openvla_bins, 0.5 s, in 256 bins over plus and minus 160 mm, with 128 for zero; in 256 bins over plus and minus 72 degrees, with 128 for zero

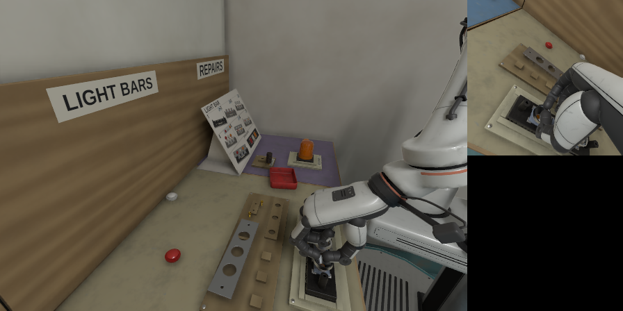R 187 226 478, 0 90 44, -95 -14 29, 0, tips 24 55 151, 27 79 151, 9 61 101, -14 57 90, -30 56 81. Base. Camera 471, 0 -89 -45

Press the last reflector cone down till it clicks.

128 128 128 128 128 128 0 128 128 128 128 128 128 128 128 123 128 129 124 128 129 124 128 128 128
